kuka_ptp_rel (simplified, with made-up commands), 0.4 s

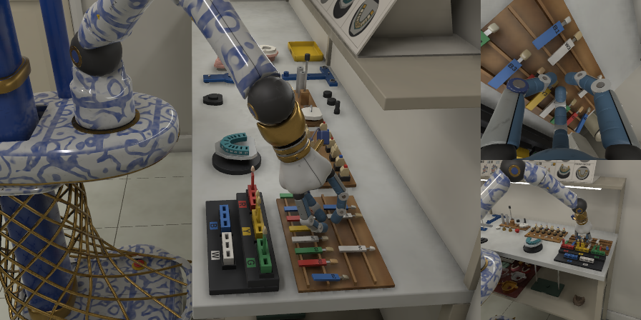R joints 50 42 -1 88 30 35 -5, 501 -415 36, 42 -6 -91, 34 -92 21, 15, tips 0 -15 147, 13 8 147, -14 7 146. Torso joints 454. Base. Camera 285 -1126 596, 8 85 -52, 100 -8 0

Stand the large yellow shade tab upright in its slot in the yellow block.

PTP_REL {A1 -1.68, A2 1.64, A3 -1.63, A4 -1.73, A5 -1.64, A6 1.21, A7 2.08}
GRIP(14.9)
